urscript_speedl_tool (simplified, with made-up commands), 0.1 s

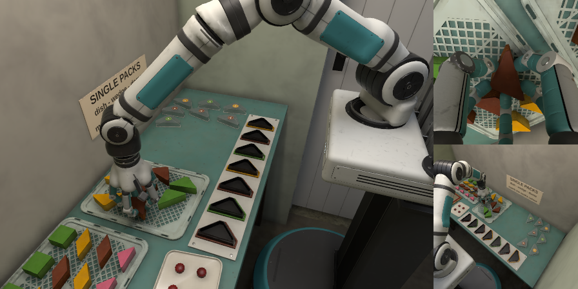R -210 608 518, 0 100 0, -91 0 42, 41, tips 0 -28 147, 28 -9 146, 17 23 147, -17 23 146, -27 -9 146. Base. Camera 662, 0 62 78, 100 0 0

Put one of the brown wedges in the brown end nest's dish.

speedl(in_tool([-0.015, -0.097, -0.055, 0.00, 0.00, -0.22]), a=5)
rq_move(212)
set_thumb([0.000, 0.000, 0.000])
set_index([0.000, 0.000, 0.000])
set_middle([0.000, 0.000, 0.000])
set_ring([0.000, 0.000, 0.000])
set_little([0.000, 0.000, 0.000])
set_base([0.000, 0.000, 0.00])
